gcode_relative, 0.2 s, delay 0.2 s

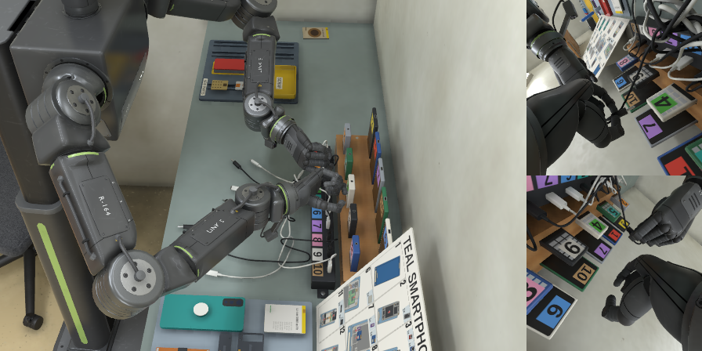R 573 -127 192, 98 -12 -14, 12 99 0, 9, tips 14 25 90, 14 55 92, 6 37 62, -8 33 55, -18 33 50. L 545 -6 174, 97 6 -22, -6 100 0, 0, tips 14 -31 90, 17 -48 92, 6 -38 53, -9 -36 47, -18 -35 42. Base. Camera 492 -991 1109, -7 70 -71, 99 11 0

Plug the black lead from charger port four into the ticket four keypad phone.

T1 G91 G1 X0.0 Y0.0 Z0.0 A0.0 B0.0 C0.0 S8.9
T2 G91 G1 X-0.4 Y0.0 Z0.2
